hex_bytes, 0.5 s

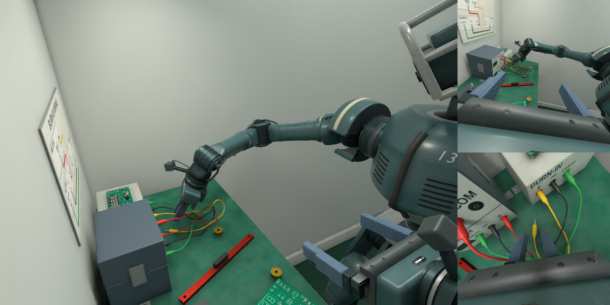R -165 513 648, -48 88 -3, -7 -1 100, 28. L 164 287 305, -45 21 87, 88 -3 47, 110. Base. Camera 586, -1 43 90, 100 2 0

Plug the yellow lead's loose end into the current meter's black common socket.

7E67F49AB800800800BE5800800800800800800000800800800
